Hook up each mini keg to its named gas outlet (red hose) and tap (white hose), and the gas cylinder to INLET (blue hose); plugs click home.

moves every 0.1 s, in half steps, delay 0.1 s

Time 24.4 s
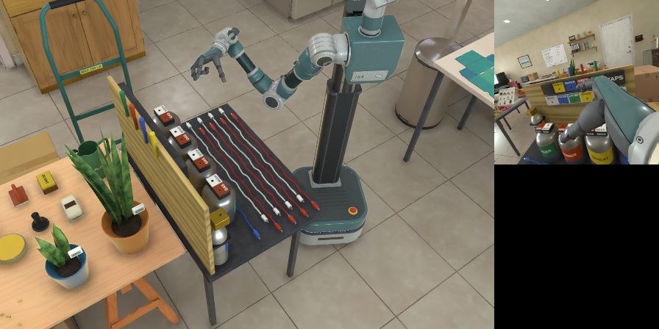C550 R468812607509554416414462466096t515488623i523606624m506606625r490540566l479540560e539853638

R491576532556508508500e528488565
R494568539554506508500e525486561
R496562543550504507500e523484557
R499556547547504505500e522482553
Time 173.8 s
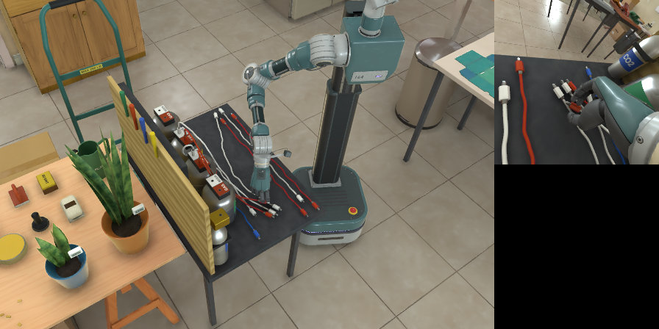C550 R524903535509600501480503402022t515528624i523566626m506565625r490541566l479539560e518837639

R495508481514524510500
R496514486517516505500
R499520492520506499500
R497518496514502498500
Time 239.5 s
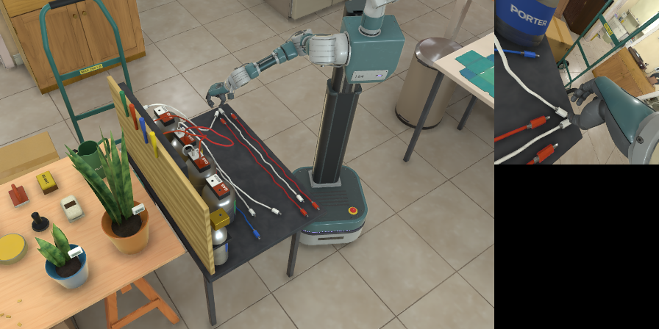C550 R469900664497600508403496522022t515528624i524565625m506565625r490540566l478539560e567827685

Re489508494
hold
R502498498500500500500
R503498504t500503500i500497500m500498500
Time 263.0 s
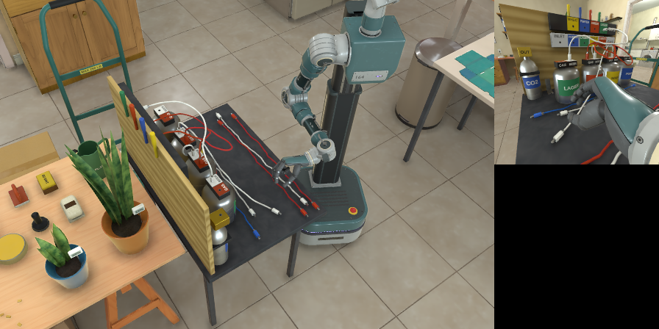C550 R540881536456568442411458518022t516528624i524565626m506566625r490540566l478539559e557860637

R543514475529476492500
R541516476529476490500
R543516475528478488500
R543518475528478486500
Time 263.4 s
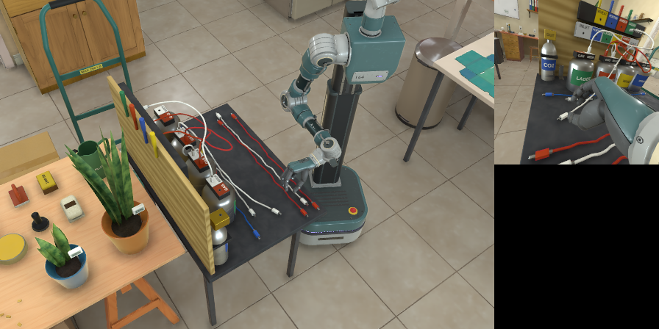C550 R550885531471582451407464494022t516528624i524565626m506566625r490540566l478539559e556861632

R541520476528478486500
R537522476528478484500
R535526476528480482500
R529532479527480480500e495504464
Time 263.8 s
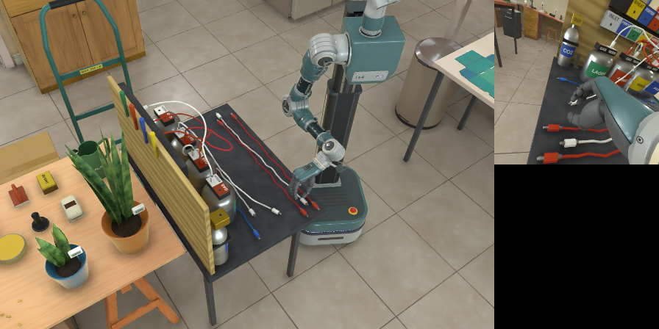C550 R558890526487593466406478473022t516528624i524565626m506566625r490540566l478539559e558862625

R524540484528480482500e489502467
R515554490528480484500e486498474
R507556495524482486500
R502536500515490494500
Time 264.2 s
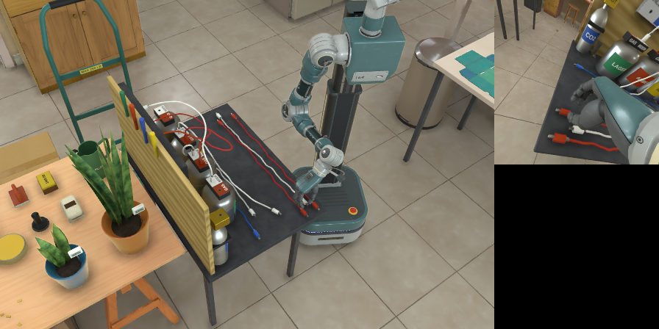C550 R563898523502598483409494459022t516528624i524565626m506566625r490540566l478539559e556863620

hold
R502500502500500500500
hold
R500502500
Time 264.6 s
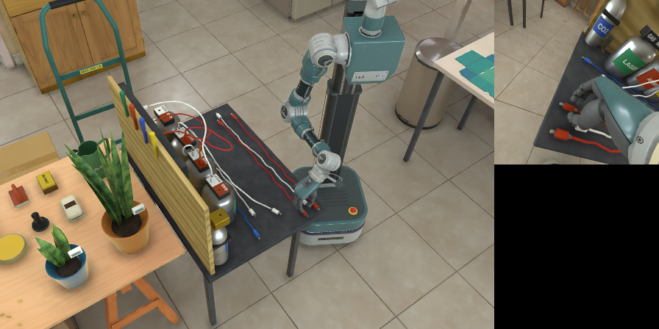C550 R563903523505599490411500455022t516528624i524565626m506566625r490540566l478539559e555862619

R498516498500496500500
R497528496498494500500
R498534498
R500530502
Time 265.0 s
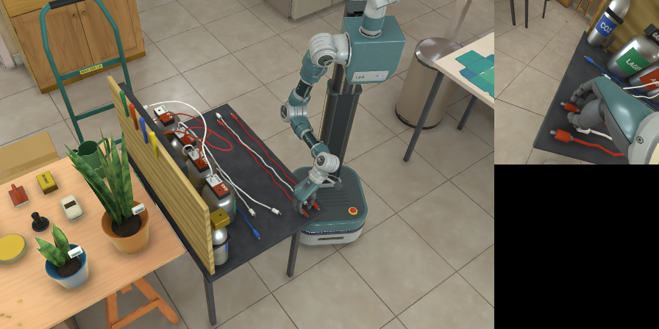C550 R563907522506599489412500453022t516528624i524565626m506566625r490540566l478539559e555862619

R503516504500500500500
hold
Rt499500500m500500501
hold
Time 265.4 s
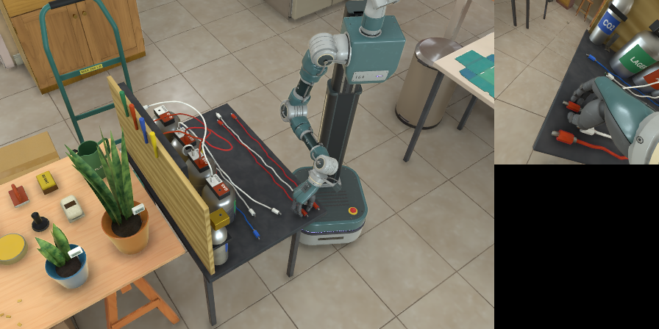C550 R562910522505599489412499453022t515528624i524565626m506565624r490540566l478539559e555862619

R503506504t499504500i500495500m500498501
R503510506t500505500i500494500m500497501
R503512506t500505500i500493500m500497501
Rt500505500i500493500m500497501
Rt500500499i500498499m500496501
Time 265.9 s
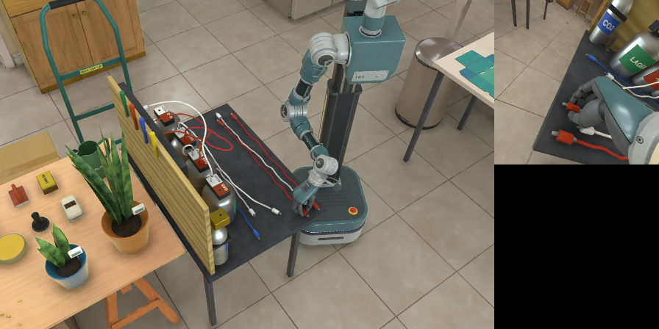C550 R562910522505599489412499453015t515531625i524559626m506563625r490540566l478539559e555862619

hold
Rt500505499i499495498m500501500
Rt502519495i498489497m500496498r500500498l501500499
Rt503531489i497484495m499491496r500500497l501500497
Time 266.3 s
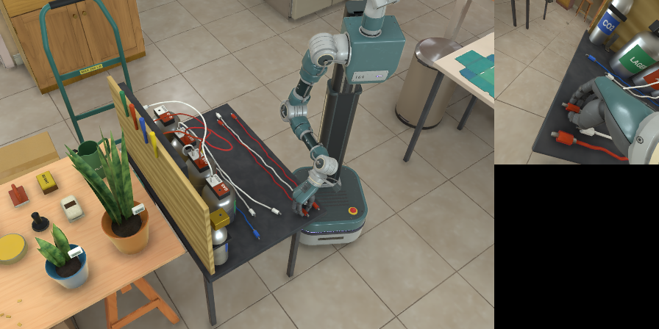C550 R563910522505599489412499452013t515532624i524558626m506562624r490540566l479539559e555862619

Rt504535484i496481492m499486494r500500497
Rt504533485i495480492r500500497l501500497
Rr500500497
Rr500500497l500500498
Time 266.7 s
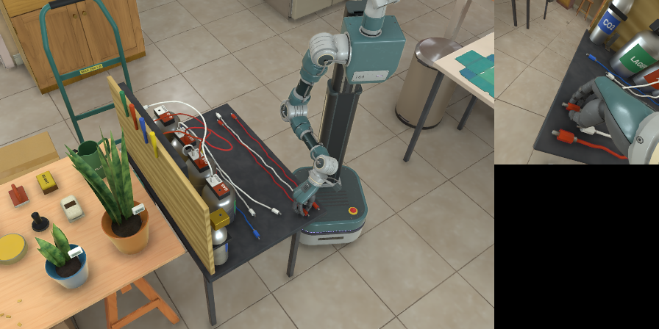C550 R563910522506599488412500452011t513533624i521558626m506560624r490540562l479539555e555862619

Rt506533485r500500497l500500498
R501510506t507531486i500481492m499489495l500500498
R501502504t506528488i501483493m499490496r500501497l500501498
R502494500t505526490i500484494m499491497l500501498
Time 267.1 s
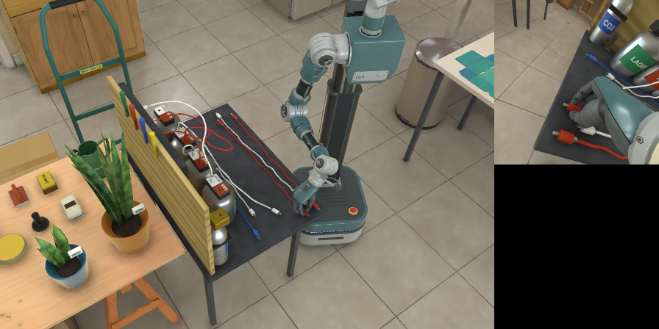C550 R563910522506599488412499452011t513533624i522558626m506560624r490540559l479540553e555862619

R502484498t504525490i498485494
R502476500t504524491m500491496r499501499l500501499
Ri497486495
R502494502t504523492r500502499l500501499
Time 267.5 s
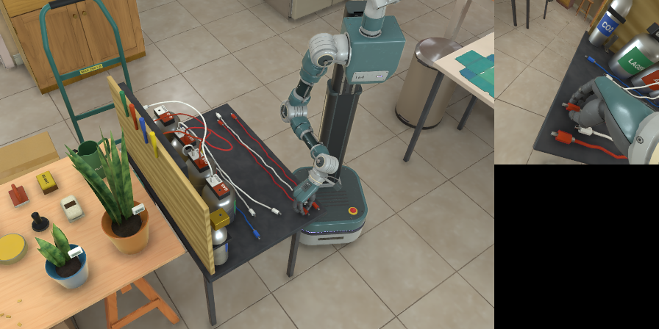C550 R563907522506599489412500453011t514533624i524558626m506561625r490541557l478541551e555862619

Rm499492496
hold
Rt504523492
R500488500498500498500t504522492r499501500
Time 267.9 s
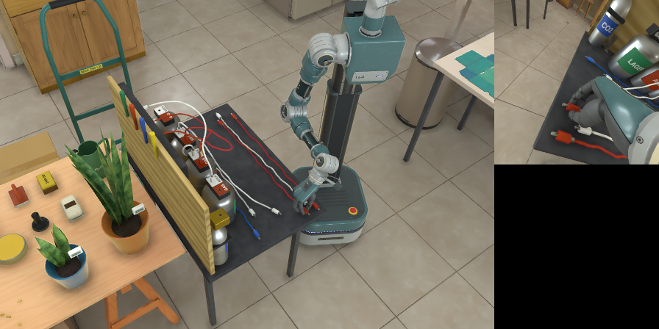C550 R563907522506599489412500453011t514533625i524558626m506561624r490543556l478542551e555862619

R497454496488500498500e481496509
R493428493477498497500
R490426489469498495500
R488436488465498493500
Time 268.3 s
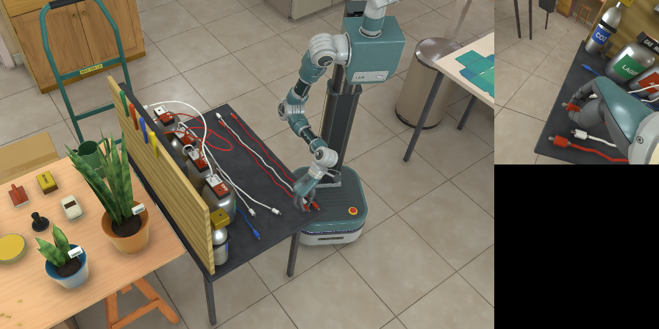C550 R561895520509597476412496452011t514533624i524558626m506561624r490543556l478542551e551861622

R485442484463500494500
R483442482461504494500
R485444482461508494500e498494527
R485444484463512496500e505498521
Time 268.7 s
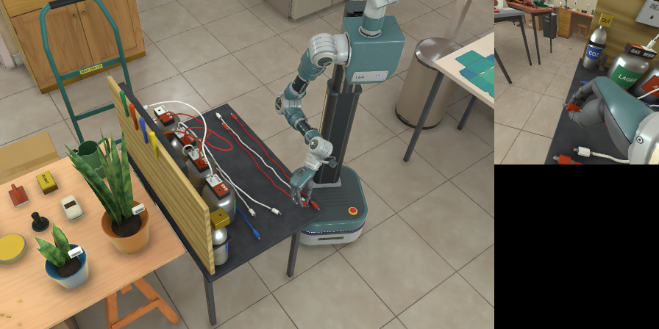C550 R558882515512586450411487457011t514533624i524558626m506561624r490543556l478542551e550860629

R483444484463516498500e515502516
R481442485463518498500
R482438487464518499500
R480436487464518501500
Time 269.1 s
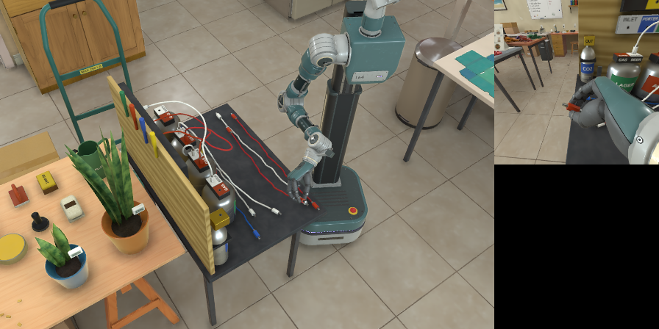C550 R554869511506570428406479472011t514533624i524558626m506561624r490543556l478542551e554861631

R478434487466520503500e513504492
R478428487466522505500e495502479
R474422486469524507500e501506469
R472418488471526508500e508508462
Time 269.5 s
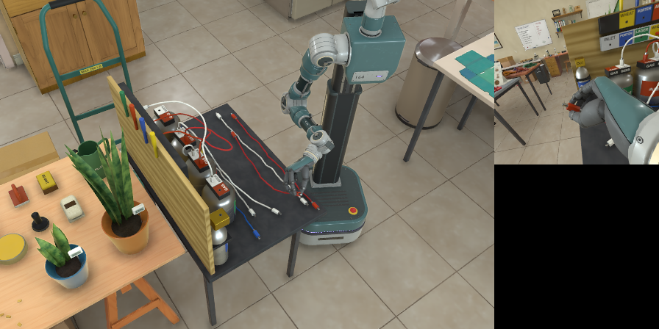C550 R548854508492550414404472493011t514533624i524558626m506561624r490543556l478542551e556862628

R468414491473528508500e499506452
R463412494477530510500e495504442
R457410498481534511500e506506436
R452410505487536510500e516506433
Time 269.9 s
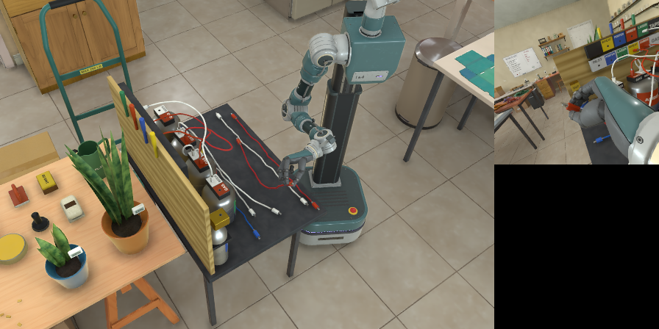C550 R540837506473536411407467515011t514533625i524558626m506561624r490543556l478542551e556863620

R448414514493538507500e516502433
R441420523499538504500e497494430
R436428530504538499500e491490430
R432438535507538495500e495488430
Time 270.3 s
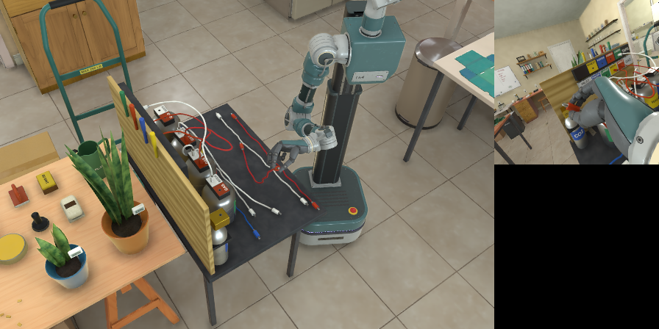C550 R525819511446532422417464543011t514533625i524558626m506561624r490543556l478542551e558862602

R431448539511538492500e498486436
R430458545512536488500e495484440
R427470550513532482500
R425480552513530478500e502486449
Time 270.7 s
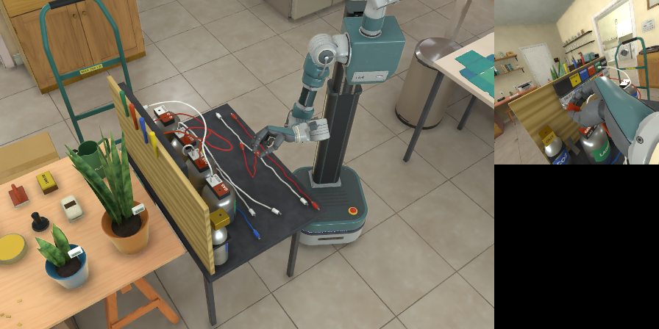C550 R510811520432544441427467560011t514533625i524558626m506561624r490543556l478542551e557859590

R423488554513528476500e515486449
R423498554512526474500
R421508554512522470500e495480456
R417514555509522468500e500476449
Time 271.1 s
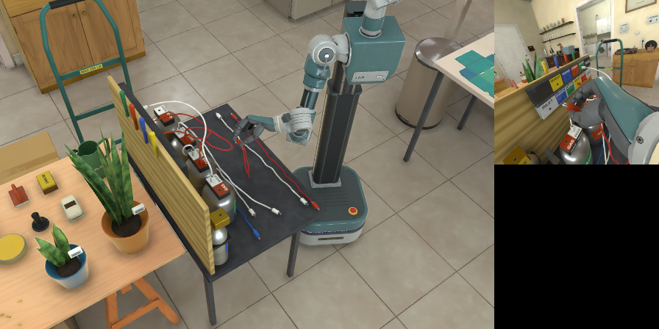C550 R493811532434562458433475570011t514533625i524558626m506561624r490543556l478542551e558856580

R417520551507520467500e492474451
R418524549505518467500e492468445
R414528549503516465500e494460436
R414534547501516464500e495450430
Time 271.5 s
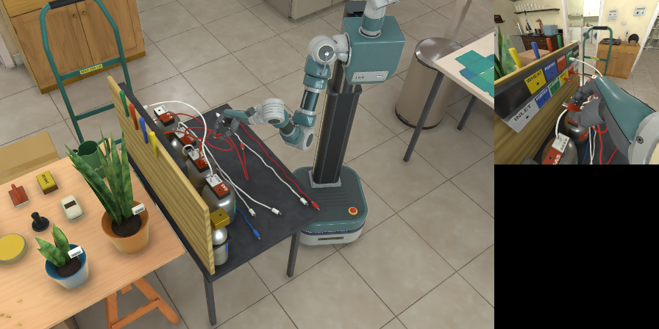C550 R476817542447579469438489578011t514533625i524558626m506561624r490543556l478542551e557849568

R414544544499514464500e475448443
R413552540497514464500
R410560536495514466500
R410562534493514469500
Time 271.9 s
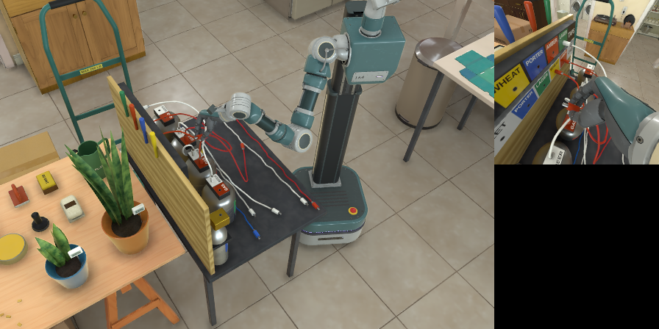C550 R458829550467590471445507583011t515533625i524558626m506561624r490543556l478542551e549839559

R409564530492516473500
R421554524493518481500
R454530515
R487506506498504498500
